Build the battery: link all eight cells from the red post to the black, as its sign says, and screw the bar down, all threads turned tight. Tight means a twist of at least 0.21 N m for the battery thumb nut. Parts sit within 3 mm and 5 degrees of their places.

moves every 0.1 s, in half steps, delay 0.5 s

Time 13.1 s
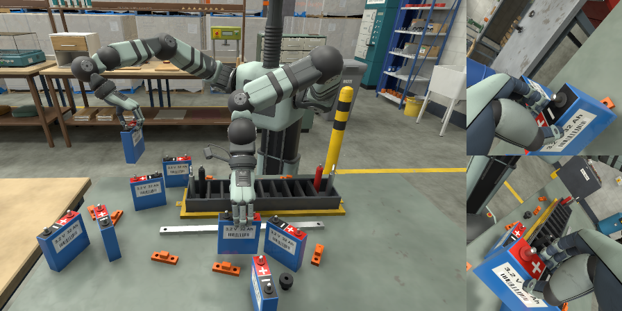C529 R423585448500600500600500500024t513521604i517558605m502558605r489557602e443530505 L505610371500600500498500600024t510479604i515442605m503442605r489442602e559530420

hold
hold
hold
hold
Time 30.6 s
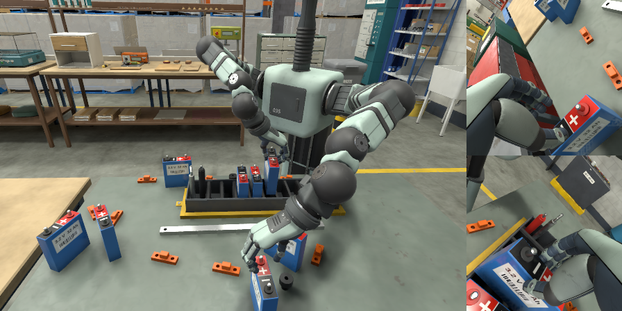C529 R533601431500599513600500505024t512521604i515558605m504558605r490557602e482530484 L517607340500600500599500513033t512483605i517438606m503438605r489437602e588544394

R500508498498498500500 L500548502
R502508498496500500500 L502540504
R502508500494500500500 L502522504
R500512508490500500500 L500508506
R500514516488500500500 L500500506
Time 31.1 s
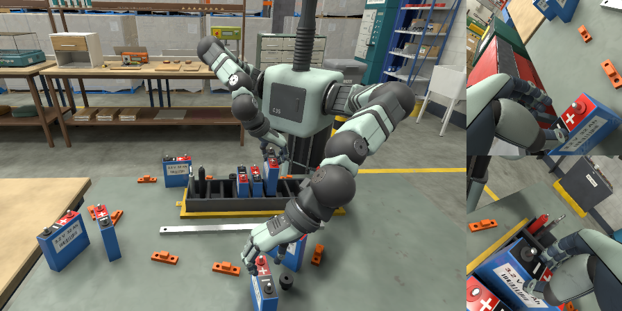C529 R532602431499599513600500509024t512521604i515558605m504558605r490557602e484530483 L517610340500600500599500513037t512485605i517436606m503436605r489435602e588545394

R500520522488500500500
R500526520488500500500
R498532514
R500532510496500500500
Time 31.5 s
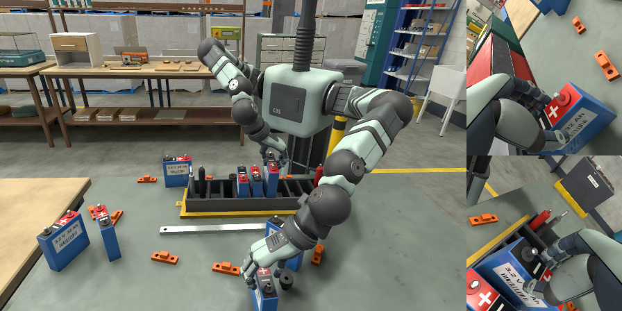C529 R532605429499599510600500510024t512521604i515558605m504558605r490557602e484531482 L517619340500600500599500513039t512486605i517435606m503435605r489435602e588549393

R500524506
R500514506t502537482m500490497r499495498
R500504506
hold
